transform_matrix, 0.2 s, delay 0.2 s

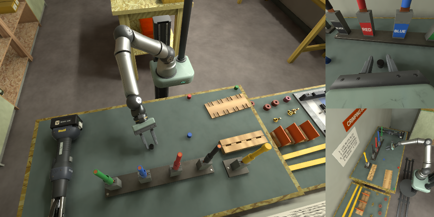R 665 -221 1136, 82 20 -53, 24 -97 0, 38. Base. Camera 958 -235 1938, -51 12 -85, 21 98 1
matrix: 0.516 0.240 0.822 0.665 0.128 -0.971 0.202 -0.221 0.847 0.001 -0.532 1.136; gripper: 0.038
base: 0.000 0.000 0.000

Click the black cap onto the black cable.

matrix: 0.515 0.239 0.823 0.665 0.128 -0.971 0.201 -0.221 0.847 0.002 -0.531 1.117
